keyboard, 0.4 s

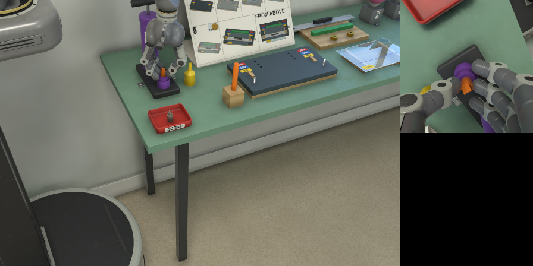R -92 710 1081, -8 100 0, -98 -8 17, 14, tips 0 -19 176, 30 16 177, 0 19 178, -30 17 177. Base. Camera 792, 2 67 74, 100 -3 0

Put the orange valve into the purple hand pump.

> z8 thumb 0 -8 1 index 0 5 0 middle 0 7 1 ring 0 5 0
